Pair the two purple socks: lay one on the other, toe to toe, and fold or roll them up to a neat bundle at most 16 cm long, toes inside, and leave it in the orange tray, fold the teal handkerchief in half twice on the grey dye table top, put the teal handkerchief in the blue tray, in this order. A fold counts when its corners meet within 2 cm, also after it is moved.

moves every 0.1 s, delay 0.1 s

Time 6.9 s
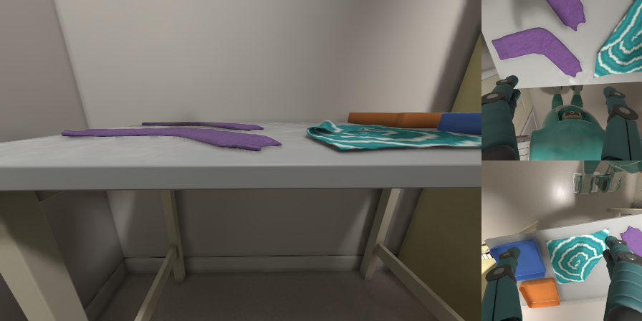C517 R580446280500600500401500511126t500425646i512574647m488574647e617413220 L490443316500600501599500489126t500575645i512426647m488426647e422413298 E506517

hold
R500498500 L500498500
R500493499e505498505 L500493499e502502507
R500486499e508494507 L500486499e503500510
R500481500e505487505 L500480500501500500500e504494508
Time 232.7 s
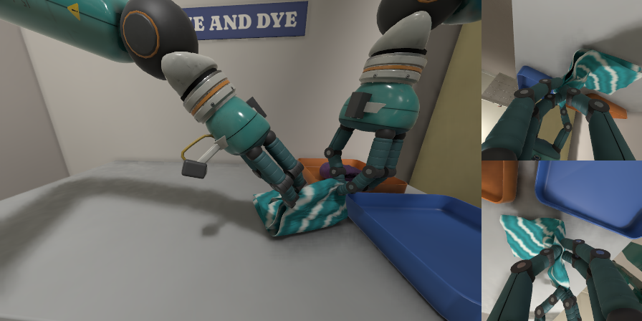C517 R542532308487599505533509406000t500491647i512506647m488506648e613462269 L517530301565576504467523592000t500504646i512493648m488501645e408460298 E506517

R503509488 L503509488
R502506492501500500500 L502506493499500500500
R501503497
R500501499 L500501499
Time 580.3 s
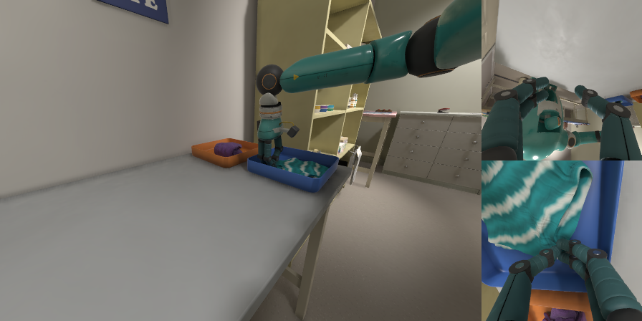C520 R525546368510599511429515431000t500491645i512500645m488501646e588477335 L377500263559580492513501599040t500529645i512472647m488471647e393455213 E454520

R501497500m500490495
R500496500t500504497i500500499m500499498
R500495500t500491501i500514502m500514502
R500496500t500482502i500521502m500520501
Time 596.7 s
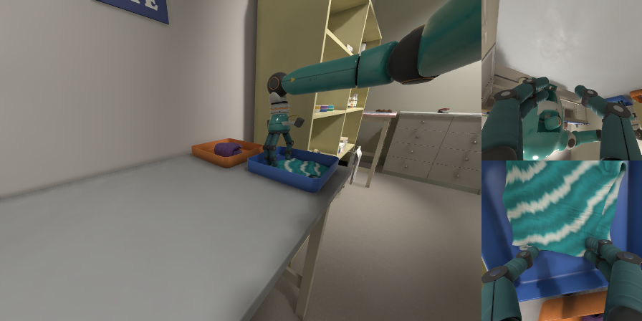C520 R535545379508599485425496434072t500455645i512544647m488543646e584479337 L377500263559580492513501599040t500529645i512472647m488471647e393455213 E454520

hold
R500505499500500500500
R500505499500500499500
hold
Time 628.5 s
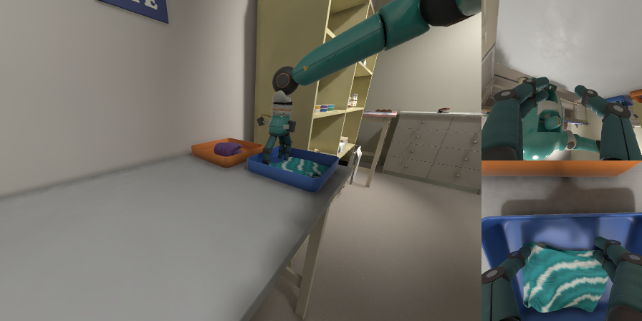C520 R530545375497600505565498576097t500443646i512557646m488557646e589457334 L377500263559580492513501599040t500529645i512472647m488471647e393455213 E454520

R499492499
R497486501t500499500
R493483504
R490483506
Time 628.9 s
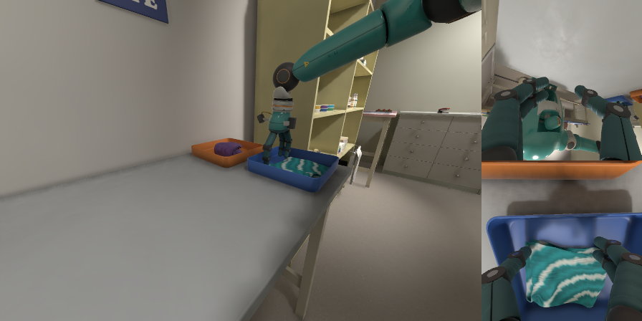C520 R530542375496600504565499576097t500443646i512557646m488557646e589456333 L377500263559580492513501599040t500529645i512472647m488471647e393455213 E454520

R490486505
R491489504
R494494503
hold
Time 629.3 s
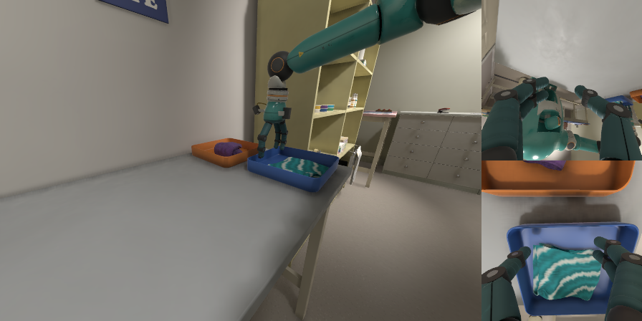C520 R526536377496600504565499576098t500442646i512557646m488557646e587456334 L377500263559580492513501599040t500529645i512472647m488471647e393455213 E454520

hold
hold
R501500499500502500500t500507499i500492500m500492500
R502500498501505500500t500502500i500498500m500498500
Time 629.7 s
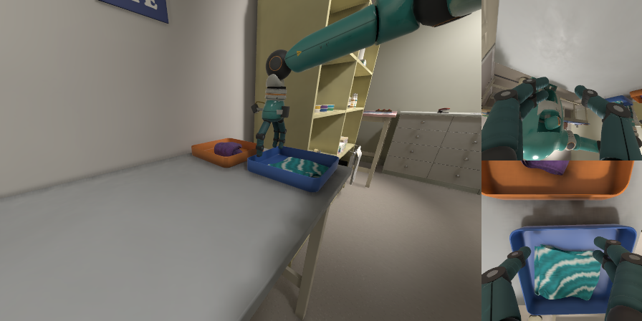C520 R525535377497600504565499576097t500443646i512556646m488557646e587457335 L377500263559580492513501599040t500529645i512472647m488471647e393455213 E454520

R504500496502509501500t500507501i500494501m500494501
R505500495502512501500t500502500i500494500m500495500
R505501494502514501500i500495500
R505501494503515501500t500501500i500496500m500496500
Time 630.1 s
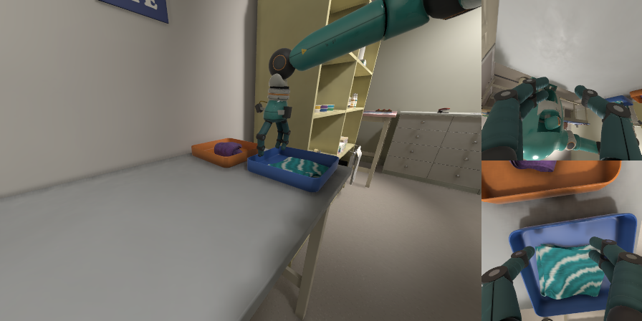C520 R527535376496600507575498566084t500449646i512549647m488550647e589454333 L377500263559580492513501599040t500529645i512472647m488471647e393455213 E454520

R505500494503515502500t500502500m500497500
R505500494503515502500t500503500
R505501493503515501500t500501500m500499500
R505501493503515501500t500506500i500494500m500494500
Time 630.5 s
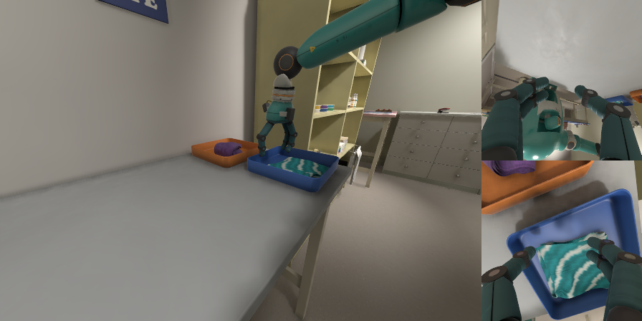C520 R529535373497599513589497546079t500451646i512547647m488547647e591451331 L377500263559580492513501599040t500529645i512472647m488471647e393455213 E454520

R505503495502513501500t500502500i500499500m500499500
R505506496502511500500t500505500i500496500m500496500
R503511498501508500500t500499500i500502500m500502500
R502513499500504499500
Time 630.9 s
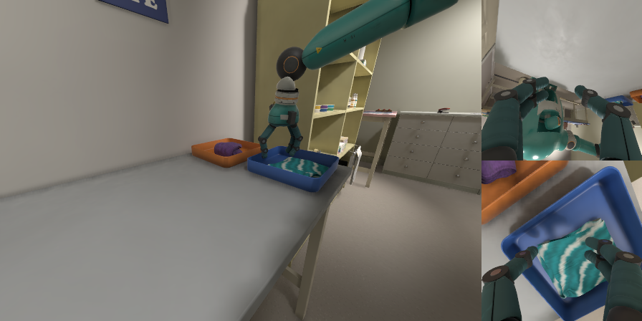C520 R531538371499599517596496528072t500454646i512543647m488543647e592450330 L377500263559580492513501599040t500529645i512472647m488471647e393455213 E454520

R502511500500502499500
R501508501
hold
hold
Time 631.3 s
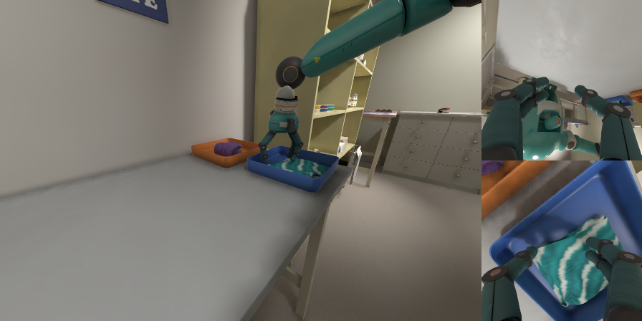C520 R532542371500599517596495526076t500453646i512545647m488545647e592452330 L377500263559580492513501599040t500529645i512472647m488471647e393455213 E454520

R500500500
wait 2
R500503500500500499500
R500505500
R500506501
R499506501500500499500
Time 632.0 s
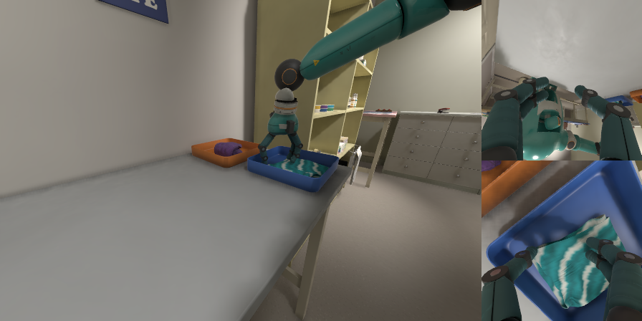C520 R532543371501599517596494526076t500453646i512545647m488545647e591453331 L377500263559580492513501599040t500529645i512472647m488471647e393455213 E454520

R499507500
R499506500
hold
R500503500
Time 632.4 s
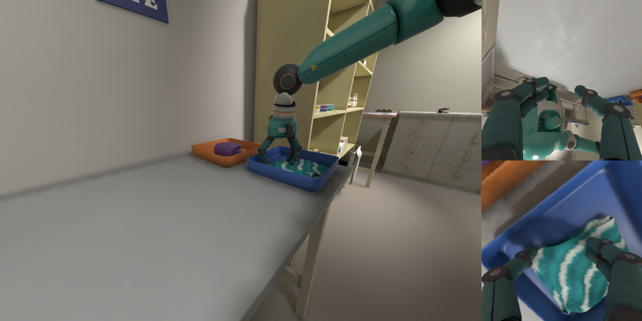C520 R531545371501599517596494526075t500453646i512545647m488546647e591454332 L377500263559580492513501599040t500529645i512472647m488471647e393455213 E454520

hold
Rt500499500
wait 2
R501503501t500496500i500503500m500503500
R502503501500501500500t500495500m500504500
R503503501t500493500i500504500m500505500
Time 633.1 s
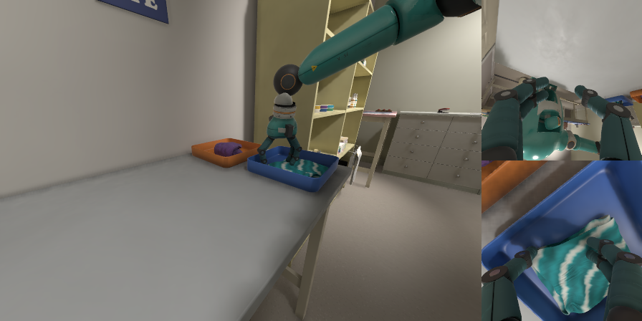C520 R531545372501599517596495526077t500453645i512547647m488547647e591454332 L377500263559580492513501599040t500529645i512472647m488471647e393455213 E454520

R503503500t500493500i500504500m500506500
R503503500500501500500t500493500i500504500m500507500
R503503500t500492500i500505500m500509500
R503503500t500493499
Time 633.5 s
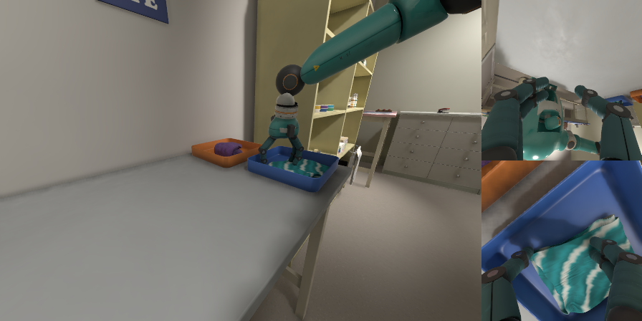C520 R532545372500599517597495525089t500446646i512551647m488553647e591454331 L377500263559580492513501599040t500529645i512472647m488471647e393455213 E454520

R503503500t500495499m500505500
R502502500
R501497499t500499500m500501500
R500492499t500497500i500503500m500502500
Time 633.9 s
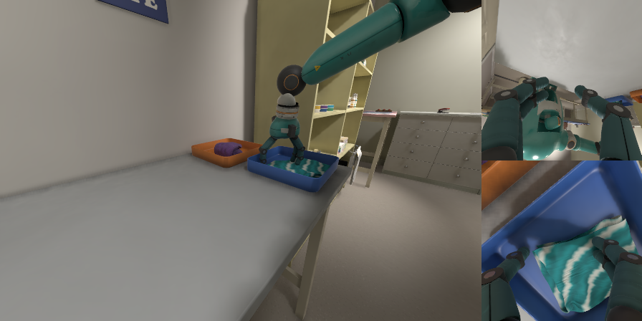C520 R533545372501599517597495525099t500440645i512554647m488558647e592453331 L377500263559580492513501599040t500529645i512472647m488471647e393455213 E454520

R500487501500501500500t500500501m500501500
R500485501t500502501m500499500
R497484502m500498500
R494485503t500502500
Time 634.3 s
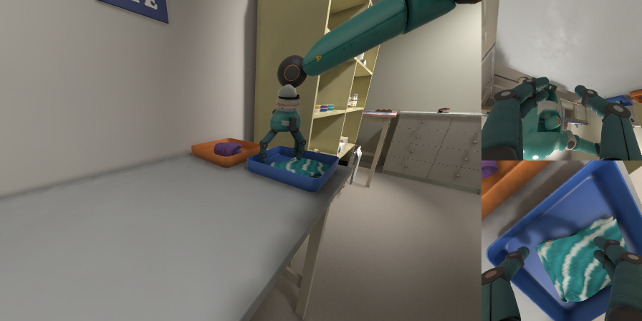C520 R533539372501599517597495524099t500441646i512557647m488558647e592450330 L377500263559580492513501599040t500529645i512472647m488471647e393455213 E454520

R492486504
R492488503m500499500
R495493502
R498498501
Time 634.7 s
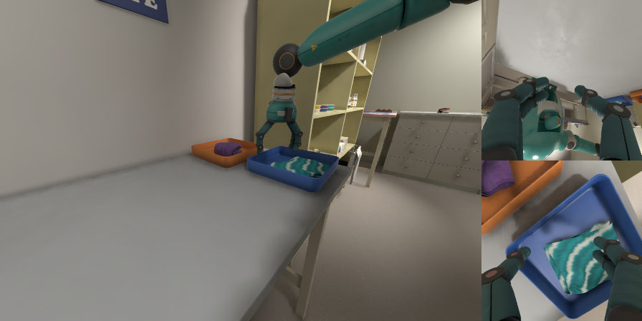C520 R530534373501599517597495524098t500442645i512557647m488557647e592451330 L377500263559580492513501599040t500529645i512472647m488471647e393455213 E454520

hold
hold
R501501499t500504500i500497500m500496500
R501501498t500512500i500489500m500488500
R502501496m500488500
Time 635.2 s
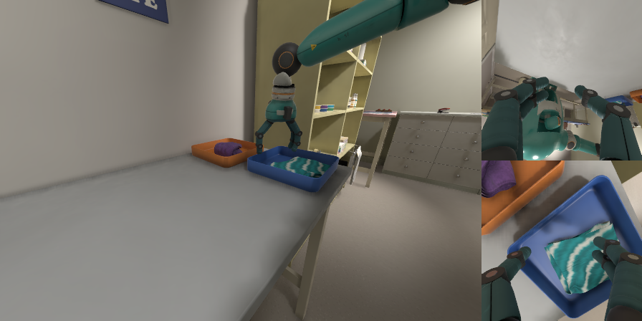C520 R530534373501599517597495524094t500444645i512555647m488555647e592451330 L377500263559580492513501599040t500529645i512472647m488471647e393455213 E454520

R503502495t500508500i500489500m500488500
R504502494t500504500i500489500m500488500
R504502493t500504500i500489500m500489500
R503502493501500499500t500506500i500495500m500495500
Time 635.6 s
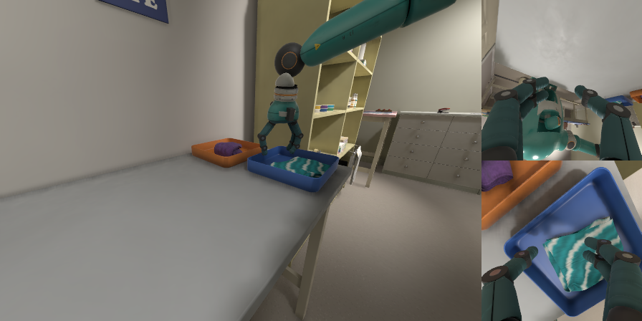C520 R531535371501599517597495524069t500454646i512541647m488539647e592449330 L377500263559580492513501599040t500529645i512472647m488471647e393455213 E454520

R503502493t500508500i500495500m500496500
R504502493t500501500i500498500m500498500
R504502494t500505499i500493499m500493499
R504502494t500501500i500499500m500499500
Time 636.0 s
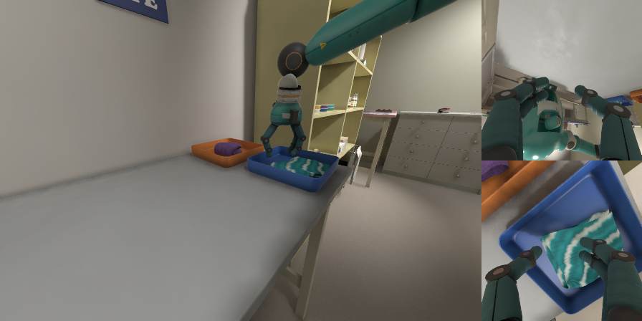C520 R533536368502598518597494524058t500460646i512535647m488534647e593448328 L377500263559580492513501599040t500529645i512472647m488471647e393455213 E454520

R503503493t500508499i500495499m500495499
R503505494t500503500i500501500m500502500
R504507495
R504510496m500503501
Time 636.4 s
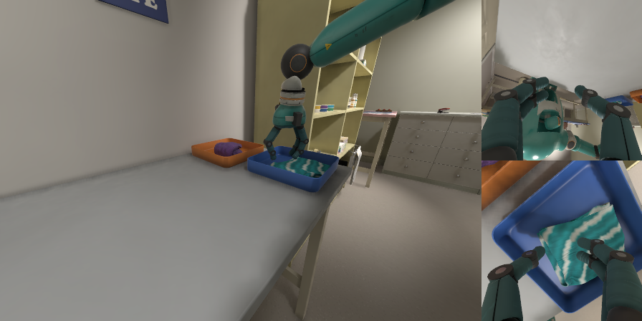C520 R534537365502598518597494524049t500466645i512532646m488531646e594446327 L377500263559580492513501599040t500529645i512472647m488471647e393455213 E454520

R504511497500500499500
R503509498
R502506499
R501503499
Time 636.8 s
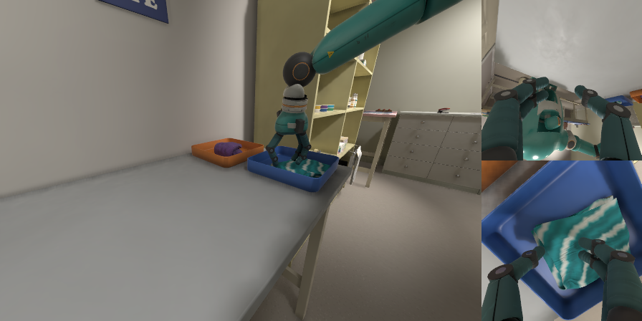C520 R536541364503598518597493524051t500465645i512533647m488534647e594447327 L377500263559580492513501599040t500529645i512472647m488471647e393455213 E454520

R500501500
hold
hold
R500503500
R500506500
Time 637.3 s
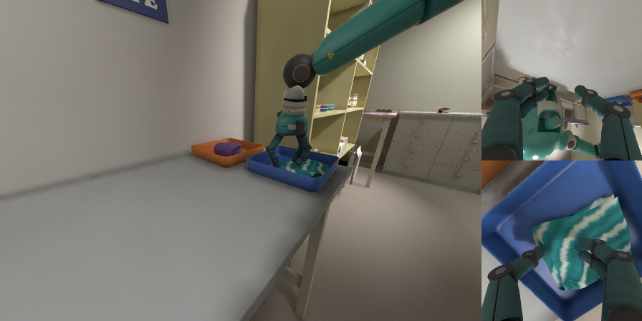C520 R536542364503598518597493524052t500465645i512533647m488534647e594447328 L377500263559580492513501599040t500529645i512472647m488471647e393455213 E454520

R500507500
R500507500500500501500
R500507500
R500506500
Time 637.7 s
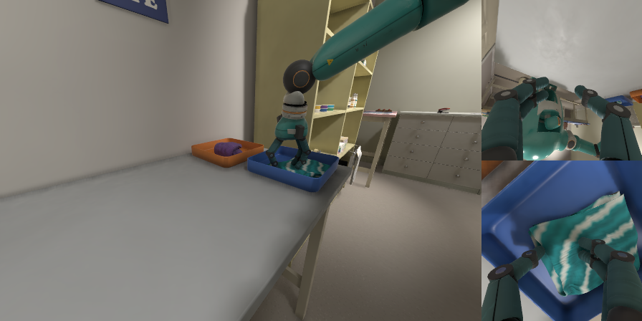C520 R536545364502598518597494524051t500465645i512533647m488534647e594449328 L377500263559580492513501599040t500529645i512472647m488471647e393455213 E454520

R500505500
hold
Rt500499501
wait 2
R501504500
Rt500495501i500503500m500502500
R500504500500501500500m500503500
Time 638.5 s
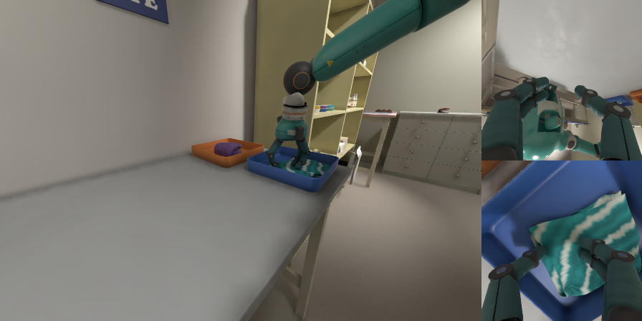C520 R536545364502598518597494524051t500466645i512533647m488534646e594449329 L377500263559580492513501599040t500529645i512472647m488471647e393455213 E454520

R499504500500502500500t500493500i500504500m500505500
Rt500491500i500504500m500507500
R499504500500501500500m500506501
R499504500500501500500t500490501i500505500m500509501
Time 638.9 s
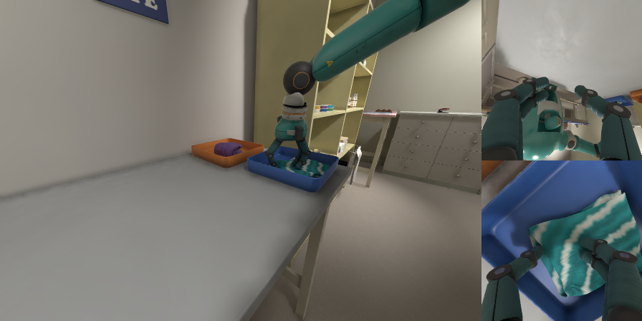C520 R536545364502598518597494522058t500462645i512537647m488536646e594449329 L377500263559580492513501599040t500529645i512472647m488471647e393455213 E454520

R499503500500501500500t500490501m500510501
R500504500499501500500m500510501
R500503500t500493500m500509500
R500499499
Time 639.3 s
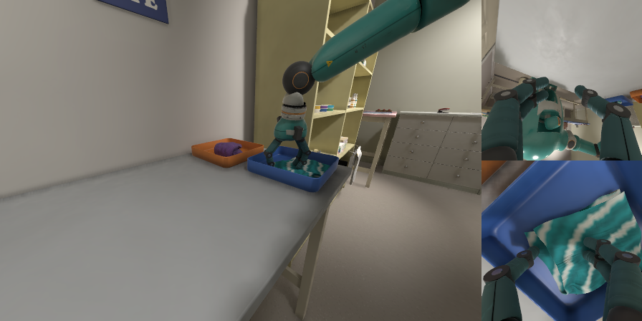C520 R535545364501598518598495521068t500456646i512542647m488541647e594449329 L377500263559580492513501599040t500529645i512472647m488471647e393455213 E454520

R500494499500500500500t500492499i500503500m500509500
R500488501
R499484503500501500500t500502500m500499500
R496484505t500505500m500495500
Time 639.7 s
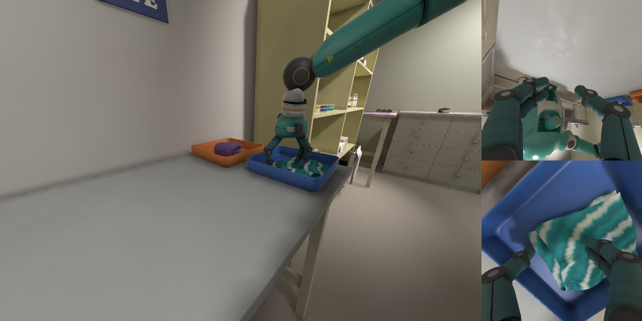C520 R535542364501598518598495520081t500449645i512544647m488550647e594448328 L377500263559580492513501599040t500529645i512472647m488471647e393455213 E454520

R492485508t500505500
R489486510t500503500
R488488510
R492493507m500499500
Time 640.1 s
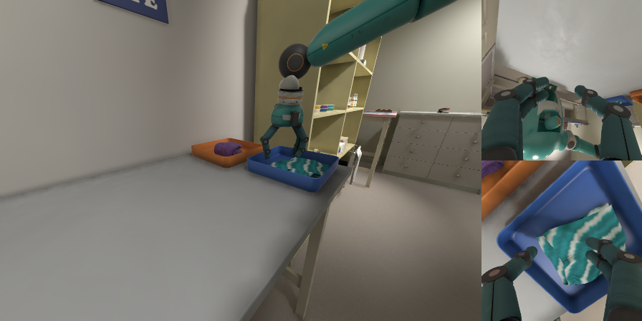C520 R532536367502598518598495520075t500453645i512544647m488546647e593448328 L377500263559580492513501599040t500529645i512472647m488471647e393455213 E454520

hold
hold
hold
R500501499501503500500t500508500i500495500m500492500
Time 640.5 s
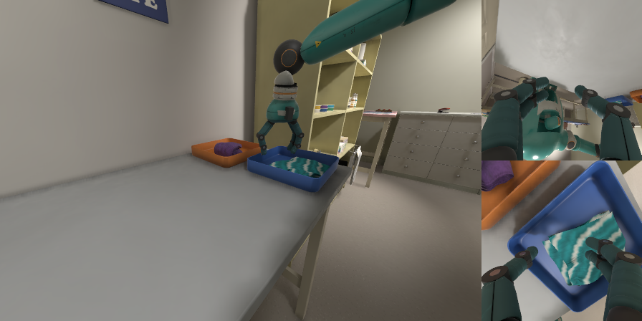C520 R530534369502598518598495520074t500454645i512544647m488545647e593449329 L377500263559580492513501599040t500529645i512472647m488471647e393455213 E454520

R500501499501506500500t500510500m500490500
R500501498500511500500t500505500i500495500m500495500
R500500498500515500500t500504500i500495500m500495500
R499500497500517500500i500495500m500497500
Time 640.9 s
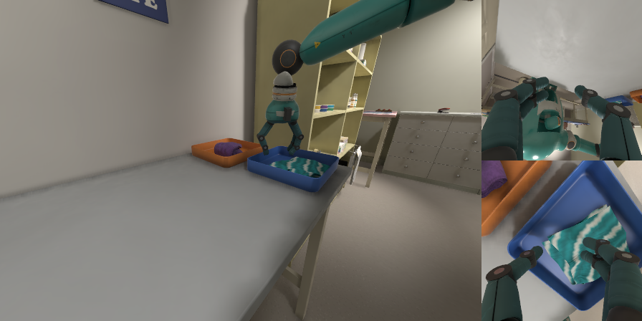C520 R530534369504598518600495507060t500462645i512540647m488537647e592450330 L377500263559580492513501599040t500529645i512472647m488471647e393455213 E454520

R499501496501518500500i500499500m500498500
R499501497501519500500t500508499i500495499m500494499
R499501497500519500500t500503500i500498500m500498500
R499501497500519500500t500499500m500501500
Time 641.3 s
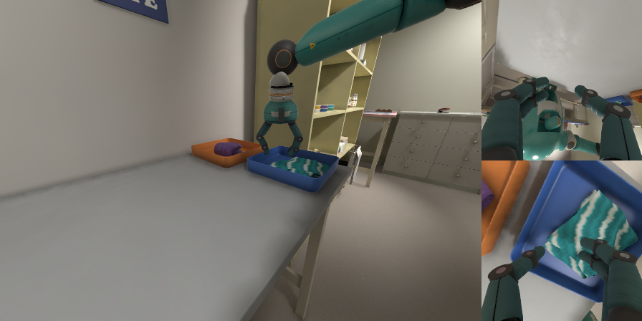C520 R530534367510598517597495476049t500468645i512534646m488532646e591453332 L377500263559580492513501599040t500529645i512472647m488471647e393455213 E454520

R499501497501518500500m500502500e496501503
R499500497501518500500
R499500497500518500500
R499501497500519500500
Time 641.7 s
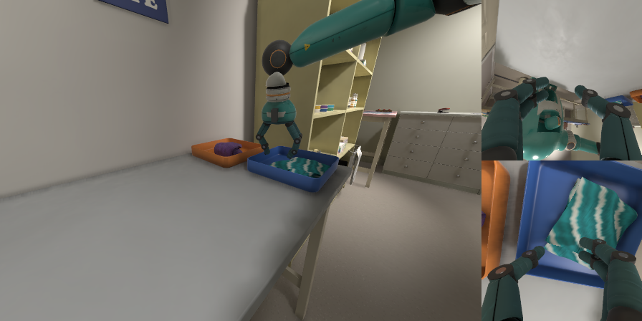C520 R530535366514598515588495453053t500465645i512535646m488534646e589453333 L377500263559580492513501599040t500529645i512472647m488471647e393455213 E454520

R499501497501519500500
R499501497501518500500
R500501498500518500500
R500504498500516500500
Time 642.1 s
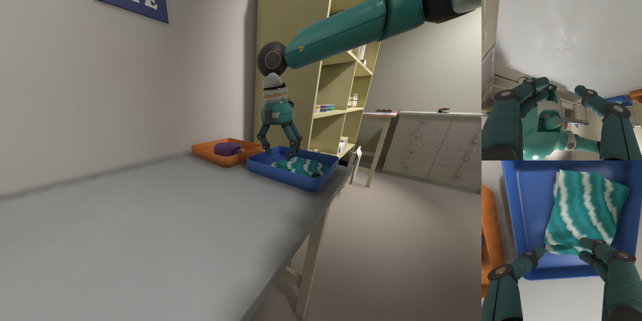C520 R529535364517598512572496431053t500465645i512535646m488534646e587455334 L377500263559580492513501599040t500529645i512472647m488471647e393455213 E454520

R500508498500513500500
R500513500500510500500
R500515501500506500500
R500513501500503500500
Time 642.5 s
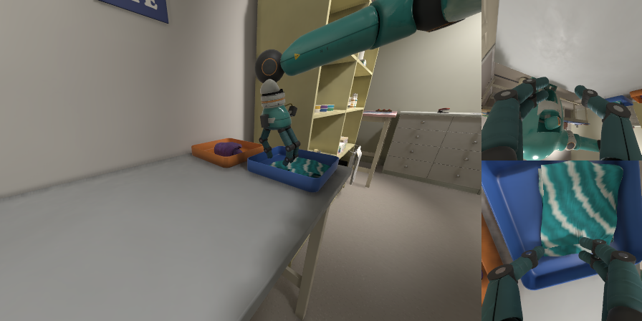C520 R529539364519598508558496419053t500465645i512535646m488534646e586458335 L377500263559580492513501599040t500529645i512472647m488471647e393455213 E454520

R500508500500502500500
R500504500
hold
hold
